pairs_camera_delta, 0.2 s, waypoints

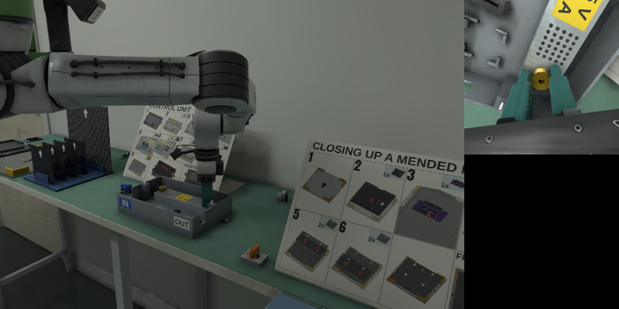R -71 129 981, -1 96 28, -3 -28 96, 23. Base. Camera 452, 1 -96 -29

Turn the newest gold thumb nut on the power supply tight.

position x=-1 y=+0 z=+0 rotation rx=-0.4 ry=+26.8 rz=+8.0 grip=-23 | base forward=+0 left=+0 turn_left=+0.0
